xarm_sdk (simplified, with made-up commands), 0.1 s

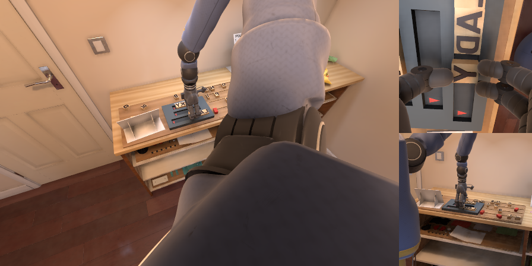R 482 -623 53, 1 0 -100, -79 61 -1, 28, tips 0 -27 158, 15 24 160, -15 24 160. Base. Head -59 51. Camera 94 -74 708, 32 -53 -78, -86 -52 0
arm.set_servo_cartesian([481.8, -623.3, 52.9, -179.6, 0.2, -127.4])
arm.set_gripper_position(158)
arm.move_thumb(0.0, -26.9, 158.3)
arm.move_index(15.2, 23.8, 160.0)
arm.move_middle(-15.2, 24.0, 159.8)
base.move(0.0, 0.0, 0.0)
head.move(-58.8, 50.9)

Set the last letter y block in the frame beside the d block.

arm.set_servo_cartesian([480.1, -624.6, 52.3, -180.5, -0.5, -127.9])
arm.set_gripper_position(75)
arm.move_thumb(0.0, -23.8, 157.0)
arm.move_index(15.2, 21.0, 158.9)
arm.move_middle(-15.2, 21.3, 158.6)
head.move(-58.7, 50.9)
